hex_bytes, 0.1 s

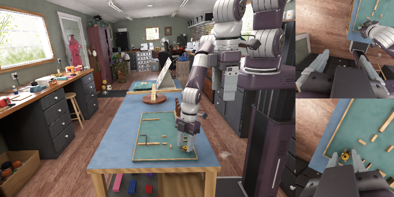R 129 453 615, -14 99 -10, -62 0 78, 42. L 220 171 496, 0 100 0, 6 0 100, 94. Base. Camera 484, -3 34 94, 100 7 0

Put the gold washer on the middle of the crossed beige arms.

7F97FF800800800800F95800800800800800800000800800800
